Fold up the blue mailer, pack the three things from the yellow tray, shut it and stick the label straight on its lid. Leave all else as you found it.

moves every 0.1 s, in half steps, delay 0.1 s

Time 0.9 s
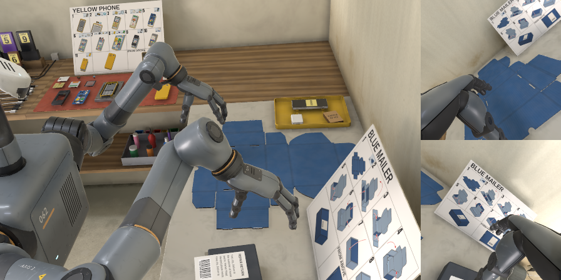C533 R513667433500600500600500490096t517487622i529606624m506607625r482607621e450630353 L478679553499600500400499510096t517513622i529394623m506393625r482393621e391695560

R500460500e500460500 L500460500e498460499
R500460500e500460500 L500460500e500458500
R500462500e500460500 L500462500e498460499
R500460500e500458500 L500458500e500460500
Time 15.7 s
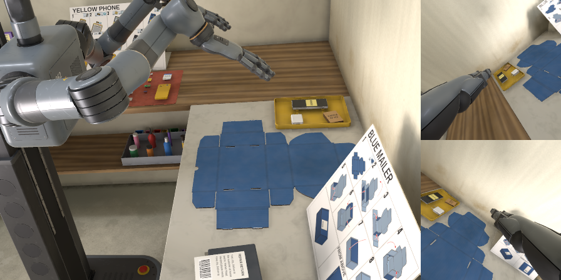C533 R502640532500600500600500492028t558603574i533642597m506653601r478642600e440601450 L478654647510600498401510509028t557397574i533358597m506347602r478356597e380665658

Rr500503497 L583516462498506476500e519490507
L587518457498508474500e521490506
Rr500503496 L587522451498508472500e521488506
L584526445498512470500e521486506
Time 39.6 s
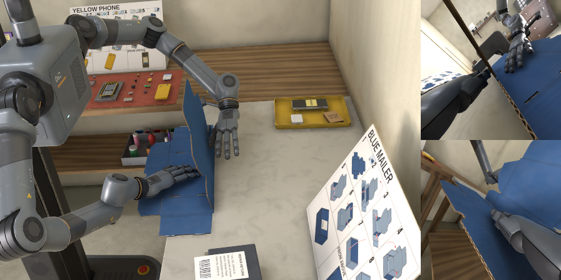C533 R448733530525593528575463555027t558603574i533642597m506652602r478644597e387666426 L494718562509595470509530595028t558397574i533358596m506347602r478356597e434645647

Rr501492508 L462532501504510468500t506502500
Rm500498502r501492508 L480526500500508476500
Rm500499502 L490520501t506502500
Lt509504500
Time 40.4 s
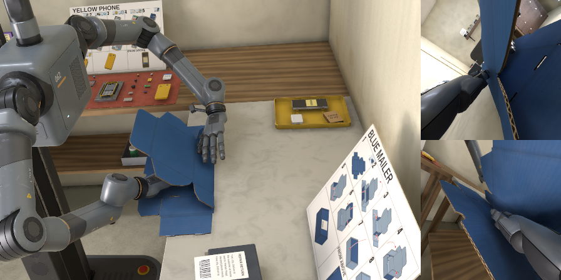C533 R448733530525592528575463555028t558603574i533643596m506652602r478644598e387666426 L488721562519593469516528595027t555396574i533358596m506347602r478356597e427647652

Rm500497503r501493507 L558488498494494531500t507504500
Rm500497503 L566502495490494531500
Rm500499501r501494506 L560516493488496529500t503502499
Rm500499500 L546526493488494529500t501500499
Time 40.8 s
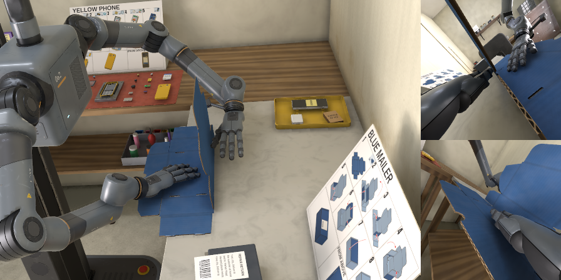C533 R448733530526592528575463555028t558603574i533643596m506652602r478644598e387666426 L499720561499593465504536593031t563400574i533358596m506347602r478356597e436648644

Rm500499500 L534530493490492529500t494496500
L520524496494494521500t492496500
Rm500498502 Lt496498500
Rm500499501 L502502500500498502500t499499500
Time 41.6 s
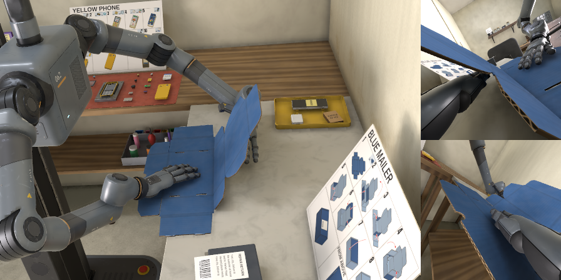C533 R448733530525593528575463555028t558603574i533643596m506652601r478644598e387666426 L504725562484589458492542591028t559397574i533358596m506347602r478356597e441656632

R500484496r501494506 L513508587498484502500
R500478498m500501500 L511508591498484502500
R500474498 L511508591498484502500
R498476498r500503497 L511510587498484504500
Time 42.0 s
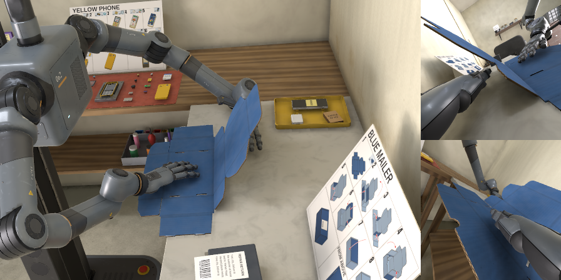C533 R448728530523593527576465555028t558603574i533643596m506653601r479638603e389662424 L507727581488588455481543588028t559397574i533358596m506347602r478356597e436656639

R476484496500494500500r499506494 L500504578502488502500
R443496492502488498500e467480482 L485496565506494498500
R419504490504482498500 L470490556510496493500
R411506489504480498500r500501499 L466488551512498493500
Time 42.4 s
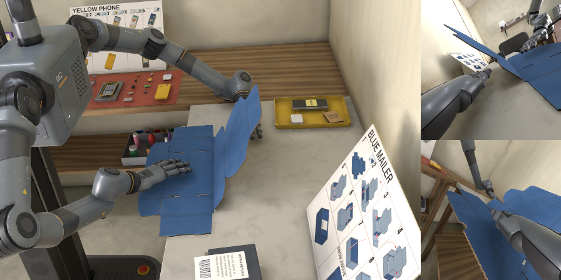C533 R440726529522593529572464559028t558603574i533643596m506653601r478644598e386659422 L506727595491589456476541588028t559397574i533358596m506347602r478356597e432654644

R413506489504480498500 L466488549512498493500
R413508489504478498500e437476489 L468490549510498495500
R413510489504478498500e481460483 L470490548510498495500e469462534
R413512487504478498500e521450480 L470492550510498493500
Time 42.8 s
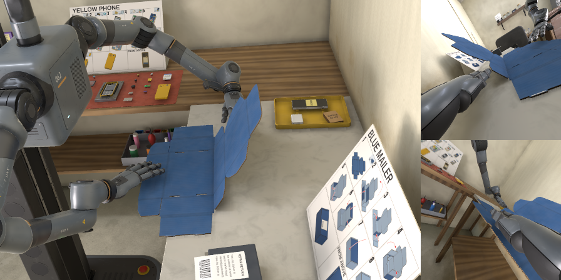C533 R418728526519591536559460570028t558603574i533643596m506653601r478644597e371652418 L498724608497594465476533591028t559397574i533358596m506347602r478356597e422645656

R437508489502484500500e527462486 L477494536508500495500
R472504496 L489498517
L498498502500500500500
hold
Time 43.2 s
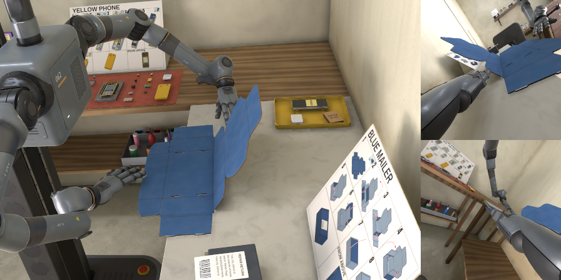C533 R409729525517591538554459573028t558603574i533643596m506653601r478644597e374647416 L495723613499595468477531592028t559397574i533358596m506347602r478356597e419641659

hold
hold
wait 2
L498498500
hold
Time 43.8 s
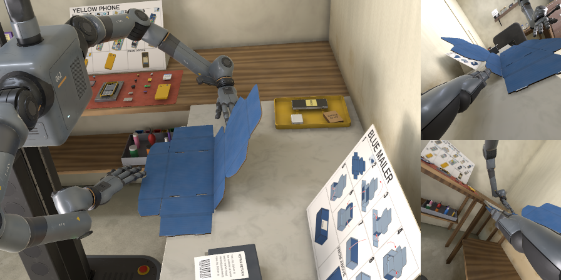C533 R410729525517591538554459573028t558603574i533643596m506653601r478644597e374648416 L495723612499595468476531592028t559397574i533358596m506347602r478356597e419641659

hold
L500500500
R500494500 L500496500
R500482500e504480500 L500482500e502482500
R500466500e504462500 L500464500e502464500
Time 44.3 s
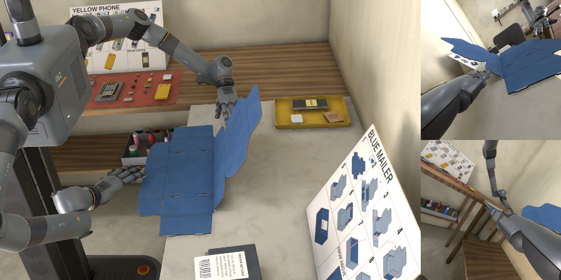C533 R410728525517591538554459573028t558603574i533643596m506653601r478644597e374647416 L494723613499595468476531592028t559397574i533358596m506347602r478356597e419641659

R500454500e502452500 L500452500e500452500
R498448500e498450498 L498448500e498450502
R500446500e498450498 L500446500e498450502
R500450500e498452498 L500452500e500454500
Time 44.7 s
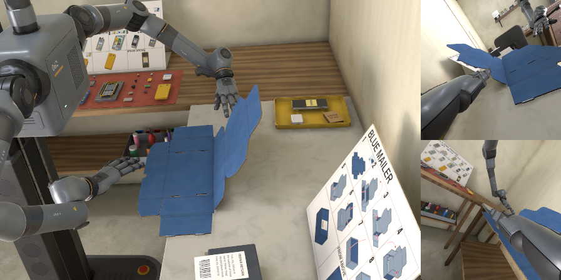C533 R409719525517591538555459573028t558603574i533643596m506653601r478644597e374638416 L494713613499595468476531592028t559397574i533358596m506347602r478356597e418631659

R500460500e500458500 L500462500e502460498
R500476500e504470502 L500476500e504470496
Re504488502
hold
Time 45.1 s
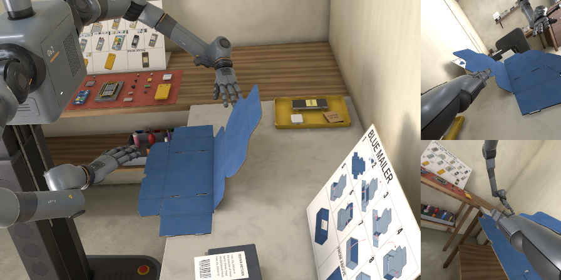C533 R409710525517591538555460573028t558603574i533643596m506653601r478644597e375629416 L494705613499595468476531592028t559397574i533358596m506347602r478356597e419623659

hold
hold
hold
L500498500t501501501i500501501
Lt513511507i499507508m500504504r500501501
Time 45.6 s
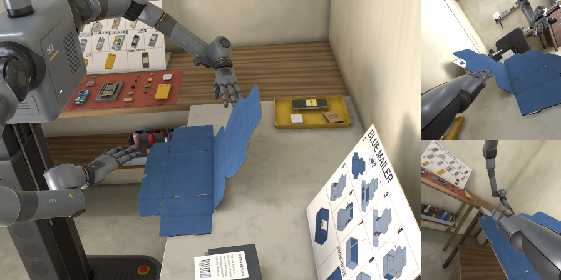C533 R410710525517591538554459573028t558603574i533643596m506653601r478644597e375629416 L494705613499595468476531592028t559397574i533358597m506347602r478356597e419622659

Lt522537523i498517517m500515512r501508508
Lt509566540i497526521m500529518r502515513
Lt471585543i497525517m500537517r503526519
Lt443579526r502523514
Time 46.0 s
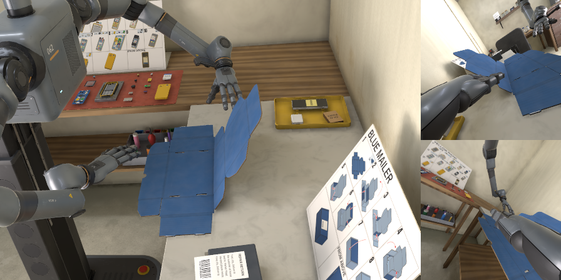C533 R410710525517591538554459573028t558603574i533643596m506653601r478644597e375629416 L494705613499595468476531592046t579432597i531374613m506364615r479364605e419622659

Lt449551508i499511505m500515504
Lt475524498m500506501r501511504
Lt488510497
R496506498502500500500 L491496487
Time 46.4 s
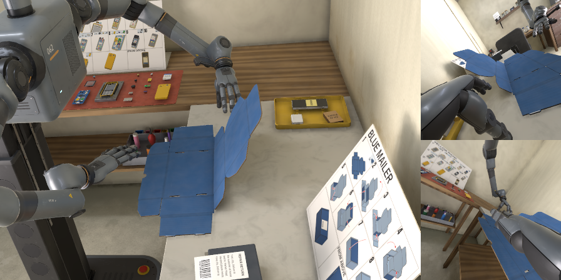C533 R410710525517591538554459573028t558603574i533643596m506653601r478644597e375629416 L494705613499595468476531592096t522510623i529393623m506392625r482390620e419622659

R490524497504498498500 L469490456500504498500
R484540497506498496500 L451484432500508494500
R480546498506498498500 L444480420498510494500
R478546496506496498500 L442480420498510494500
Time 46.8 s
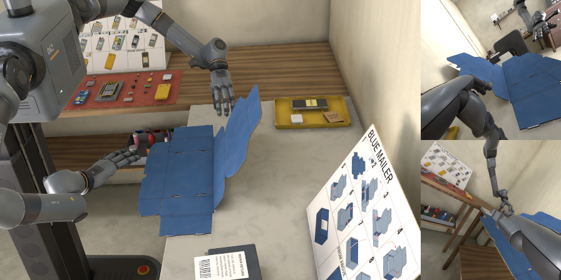C533 R408715525518590540553457573028t558603574i533643596m506653601r478644597e378631417 L489703604500595468480532593096t517513622i529394623m506393625r482392621e416620661

R480546498504496498500 L442480422498508494500
R482544497504498498500 L442482422498508496500
R480544498506498498500 L444482422498508496500
R482544497506498496500e501530514 L448486422502510496500
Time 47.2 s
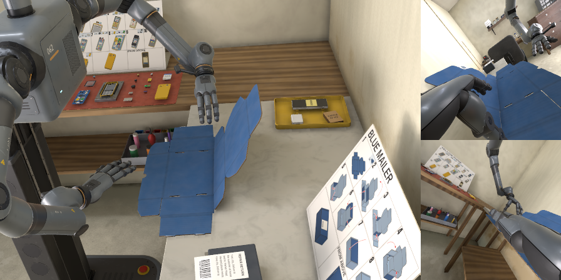C533 R403725524519588544551453572028t558603574i533643596m506653601r478644597e381636420 L476699587502594467487533593096t517513622i529394623m506393625r482392621e412617663

R488544499504498496500 L462498419508510497500
R492542499 L478514415516508499500
R502540500502500500500e519526519 L493532414526508500500
R506538502504500500500e526526520 L503544410532510502500
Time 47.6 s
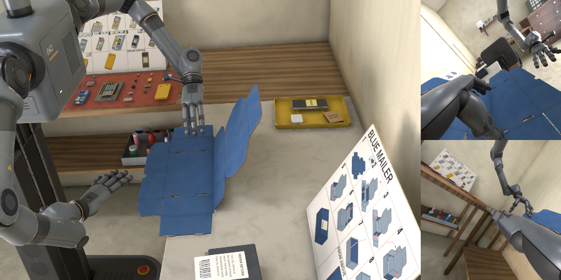C533 R400735524521586548548449571028t558603574i533643596m506653601r478644597e383644424 L468700567501597475494525597096t517513622i529394623m506393625r482393621e422618658

R506538502 L507548411534510501500
R512534499502500498500 L506548423530508502500
R526520500e529512514 L504544452520504500500
R538508501e541502509 L500542478510502499500
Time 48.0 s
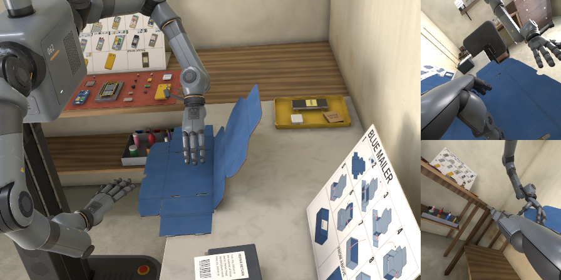C533 R402742524521584550548447570028t558603574i533643596m506653601r478644597e386648427 L469709551500600496501504600096t517513622i529394623m506393625r482393621e440616644

R548500500e537496505 L500542494
R544498501e526494504 L500538502
R524498500e512496503 L500520500
R506500500e502500500 L500514502
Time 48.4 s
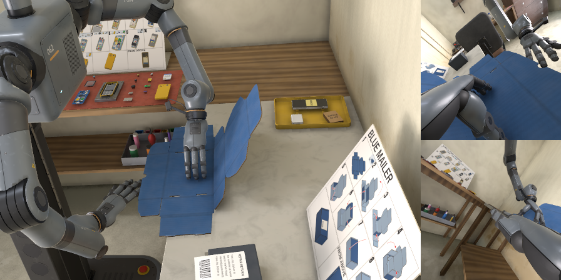C533 R412743524522584550548447570028t558603574i533643596m506653601r478644597e394648429 L469717548500600499502501600096t517513622i529394623m506392624r482393621e444621638

Lm500501501
hold
hold
R500476498498500502500
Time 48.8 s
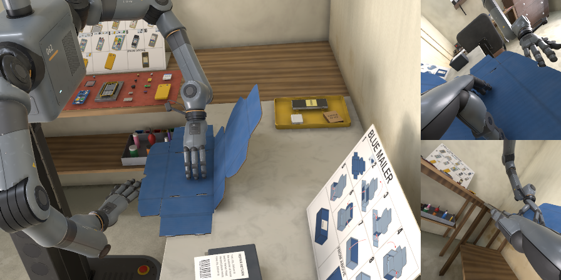C533 R412743524522584550548447570028t558603574i533643596m506653601r478644597e394648429 L469718548501600498502502600096t517513622i529394623m506393624r482393621e443621639

R500450496494500504500
R504440496492500505500r500501499 Lm500500502
R510440495490500505500r500501498 Lt500499500
R520442496490498505500r500501498
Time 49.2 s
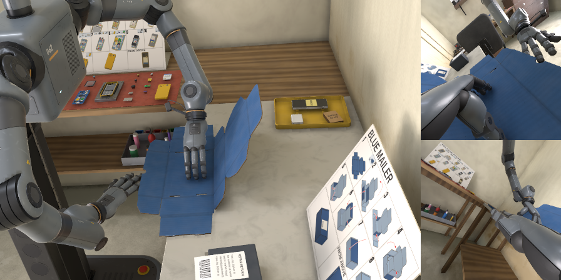C533 R412735523519587546549451572028t558603574i533643596m506653602r478642599e393642424 L469717548501600498502502600096t517514622i529394623m506393624r482393621e443621639

R532446498492498505500
R542452497492500505500r500504495 Lt500498501
R550460496492500505500r499506493
R558470496492500505500
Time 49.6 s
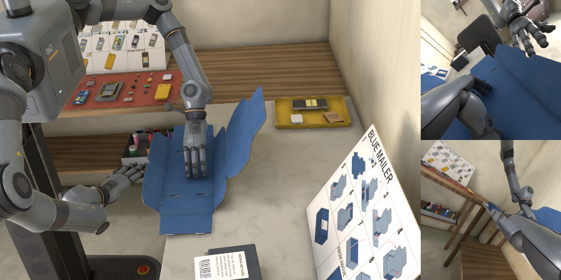C533 R417724522515591540551459575028t558603574i533643596m506653602r479639602e392633420 L470717548501600498501502600096t517514621i529394623m506393625r482393621e443622639

R562482497492500503500r499508491
R566496497494502502500r499509490
R564510497494502504500r499508491
R558524496494502504500
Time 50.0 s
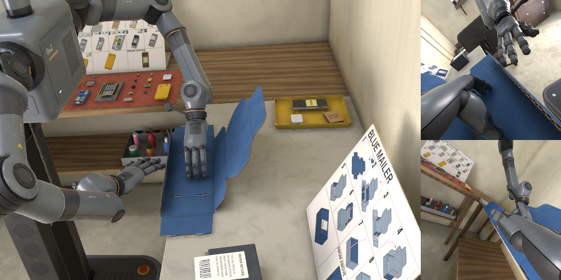C533 R428720522512593534552465578028t558603574i533643596m506653602r478644597e397629420 L470717548501600498501502600096t517512622i529394623m506392625r482393621e443621639

R548532494494502502500e548504520
R530524496e533502516
R516512497498502502500r500500499e513502507
Re502504502 Lm500502500
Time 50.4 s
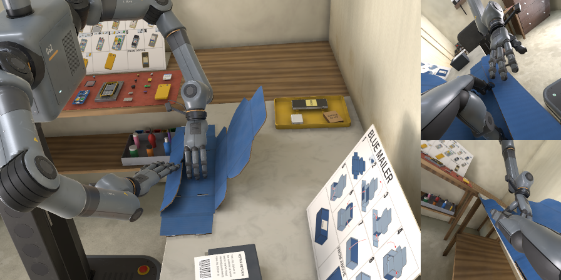C533 R436724521512594531551467579028t558603574i533643596m506653602r478649590e406629423 L470717548501600498501502600096t517512622i529394623m506392625r482393621e443621639

R504504496r500499502
R480488498502504502500r500498504
R452474500506504500500 Lt501500500
R430482499508502499500r501495507 Lm500503502
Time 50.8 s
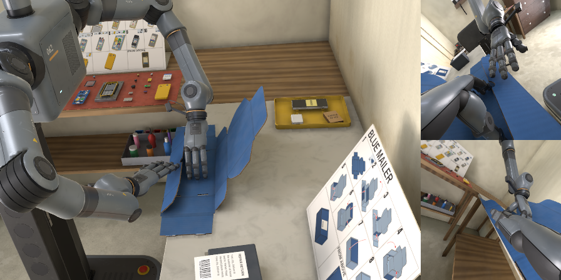C533 R434723521512594532552466579028t558603574i533643596m506653602r478649590e403629422 L470718548501600498501502600096t517513622i529394623m506392624r482393621e443621639

R422504502510500497500r501494507
R424532504512500495500
R434546505512502495500r500499501
R458534503508500497500r500501499 Lm500503501
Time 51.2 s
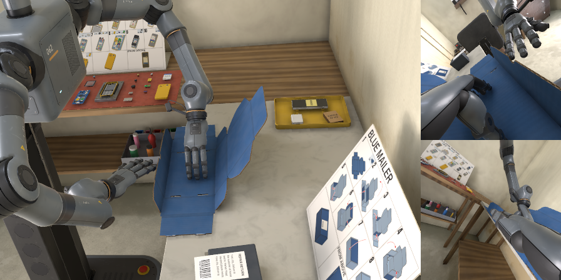C533 R419723522516591539551459576028t558603574i533643596m506653602r478643598e396631420 L470718548501600498501502600096t517513622i529394623m506392624r482393621e443621639

Rr500501499
Lm500504502
hold
hold
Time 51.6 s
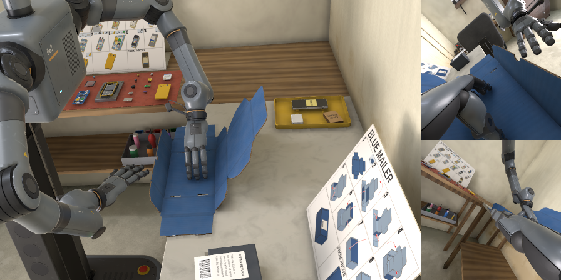C533 R413727523517589542550456574028t558603574i533643596m506653602r478644597e395635421 L470718548501600498501502600096t517513622i529394623m506392624r482393621e443621639

Lt500499500
hold
R504502498 Lt500498500m500504501
hold
Lt500498500
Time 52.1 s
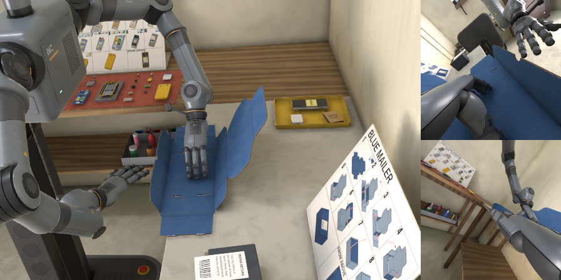C533 R414727523517589542550456574028t558603574i533643596m506653602r478644597e395635421 L470717548501600498501502600096t517513622i529394623m506392625r482393621e443621639

R500500500 Lt500498501
Lt500498501m500505502
Lt501497501
Lt501497501
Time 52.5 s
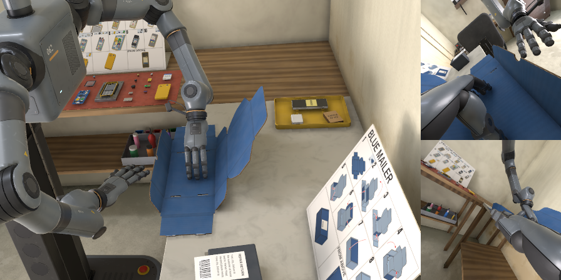C533 R414727523517589542550456574028t558603574i533643596m506653602r478644597e395635421 L470717548501600498501502600096t518510622i529394623m506392625r482393621e443621639

Lt501497500
Rt500499501i500497504m500496504 Lm500505501
Rt500494507i499490510m500460523r502481515 Lt500498500
Rt495487514i497478519m500408512r506435522
Rt487481517i497475518m500398466r509401490
Rt480482513m500434443r506420446
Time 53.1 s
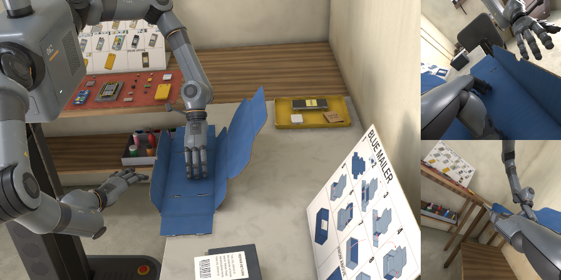C533 R414727523517589542550456574004t557597582i532631607m506604625r481617616e395635421 L470718548501600498501502600096t518510622i529394623m506392624r482393621e443621639

Rt484487507m500481454r502462446
Rt492493502i499494503m500499482 Lm500506502
Rt497496502m500501494r500500493
Rt498499501r500501495
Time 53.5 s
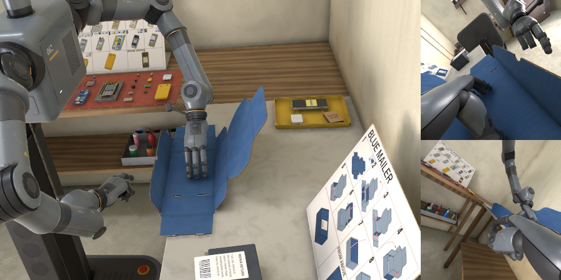C533 R414727523517589542550456574000t537578594i530612620m506540566r487536564e395635421 L470718548501600498501502600096t518510622i529394623m506392624r482393621e443621639

Rt498499501
Rt499500499
hold
Lt499498500
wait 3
Lm500507502
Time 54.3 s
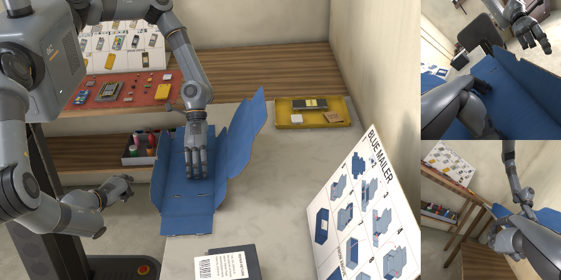C533 R414727523517589542550456574000t535577594i530610621m506540565r487537559e395635421 L470717548501600498501502600096t517509622i529394623m506393625r482393621e443621639

hold
hold
hold
hold
Lt500499500
hold
hold
hold
hold
hold
Lt501499501
hold
Lm500507502
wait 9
Lm500506501
hold
hold
hold
hold
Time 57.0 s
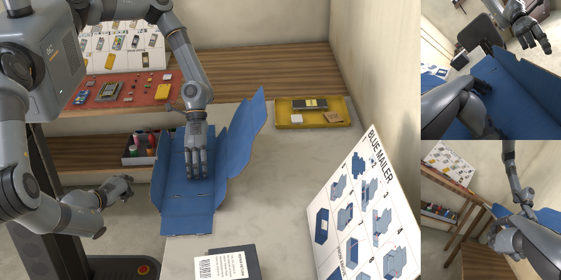C533 R414727523517589542550456574000t535577594i530610621m506540565r487537559e395635421 L470717548501600498501502600096t517508622i529394623m506393624r482393621e444621639

hold
Lm500506502
hold
hold
hold
hold
hold
hold
hold
hold
Lt501500500
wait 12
Lt500499500
hold
hold
hold
hold
hold
hold
hold
hold
hold
R502500500500502500500
R504500500498502500500
R508502499496504498500
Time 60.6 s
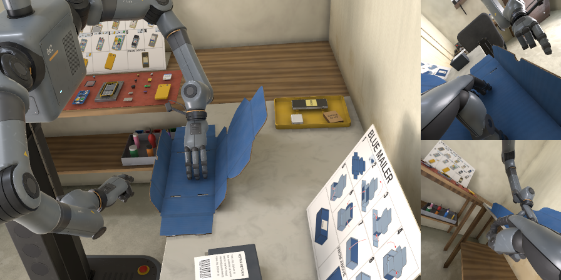C533 R414727523517589542550456574000t535577594i530610621m506540565r487537559e395635421 L470717548501600498501502600096t517509622i529394623m506393625r482393621e443621639

R512504499492506497500
R514506499490506497500
R516506495486506497500
R515506491484506499500e458510497
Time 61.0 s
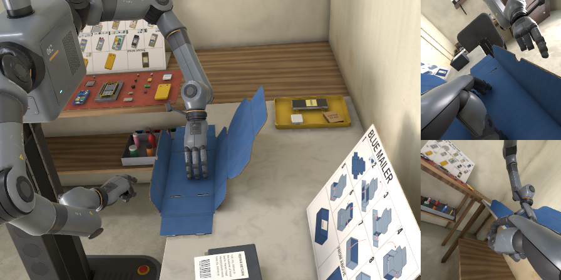C533 R417728522520591535552460575000t535577594i530610621m506540565r487537559e390637421 L470717548501600498501502600096t517509622i529394623m506393625r482393621e443621639

R515506487482506499500e448510496
R513506481482504501500e444508496
R510506473482502501500e440506499
R508506467482500501500e436502499
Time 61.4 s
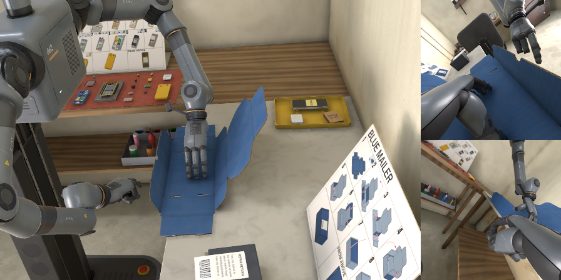C533 R419730519521595523555469577000t535577594i530610621m506540565r487537559e381638420 L470717548501600498501502600096t517509622i529394623m506393625r482393621e443621639

R503504462484496503500e436498501
R501500458486494503500e434492501
R498496454488492501500e432488501
R496494452492490499500e432484503
